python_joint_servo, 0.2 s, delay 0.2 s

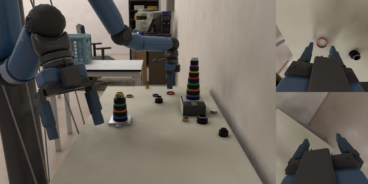R joints 30 -8 132 0 -100 0, 395 -398 243, 36 -21 -91, -50 -87 0, 94. L joints 53 25 59 0 -84 -53, 376 615 51, 0 0 -100, 1 -100 0, 59. Torso joints 796. Base. Camera 689 -862 480, -31 90 -30, 95 32 -1
right.servo_j([0.526, -0.135, 2.310, 0.001, -1.740, -0.003])
right.gripper.move(0.094)
left.servo_j([0.933, 0.432, 1.027, 0.000, -1.460, -0.923])
left.gripper.move(0.059)
torso.move(0.796)
base.move(0.000, 0.000, 0.000)

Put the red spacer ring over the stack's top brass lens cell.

right.servo_j([0.525, -0.135, 2.310, 0.000, -1.740, -0.003])
left.servo_j([0.935, 0.437, 0.995, 0.001, -1.431, -0.925])
base.move(0.000, 0.000, -0.001)
